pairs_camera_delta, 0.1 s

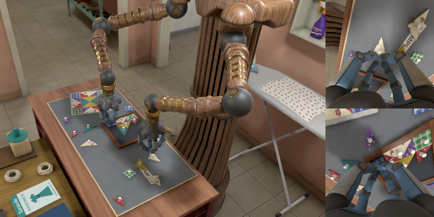R -294 65 1765, -5 79 61, 75 43 -50, 5, tips 0 -12 178, 12 0 179, 0 12 179, -12 0 178. L -57 197 1588, -5 79 61, 27 59 -76, 17, tips 0 18 179, 19 0 179, 0 -18 179, -19 0 179. Base. Camera 2078, 6 -79 -61

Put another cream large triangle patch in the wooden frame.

R: position x=-1 y=+8 z=+7 rotation rx=+0.0 ry=+0.0 rz=+0.1 grip=-5 thumb thumb_x=+0 thumb_y=+10 thumb_z=-6 index index_x=-17 index_y=+0 index_z=-10 middle middle_x=+0 middle_y=-18 middle_z=-10 ring ring_x=+15 ring_y=+0 ring_z=-8 | L: position x=+5 y=+19 z=+9 rotation rx=+0.0 ry=+0.0 rz=+0.1 grip=-1 thumb thumb_x=+0 thumb_y=+0 thumb_z=+0 index index_x=+0 index_y=+0 index_z=+0 middle middle_x=+0 middle_y=+0 middle_z=+0 ring ring_x=+0 ring_y=+0 ring_z=+0 | base forward=+0 left=+0 turn_left=+0.0
